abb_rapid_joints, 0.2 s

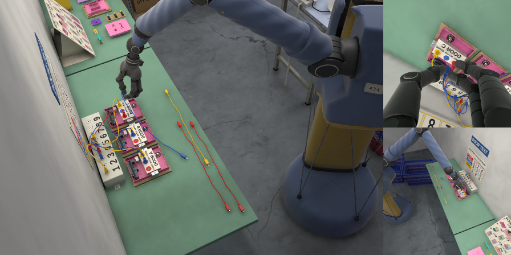R joints -14 132 -102 95 36 16 40, 60 -1099 145, 19 -31 -93, 49 85 -19, 10, tips 0 -13 175, 15 26 178, -15 12 177. Torso joints 608. Base. Camera 1211 -521 1375, -61 -15 -78, -14 99 -8
MoveAbsJ [-13.5,131.9,-101.7,94.8,35.9,15.8,40.3], vmax, fine, tool0;
g_MoveTo 10.2;
Set_thumb [0.0,-13.5,174.7];
Set_index [15.2,26.3,178.1];
Set_middle [-15.2,12.1,177.0];
Set_torso [607.8];
Set_base [0.0,0.0,0.0];

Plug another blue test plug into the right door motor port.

MoveAbsJ [-12.4,128.1,-100.6,91.4,35.2,13.7,41.5], vmax, fine, tool0;
g_MoveTo 0.0;
Set_thumb [0.0,-1.9,169.7];
Set_index [15.2,27.0,178.0];
Set_middle [-13.2,-3.2,169.9];
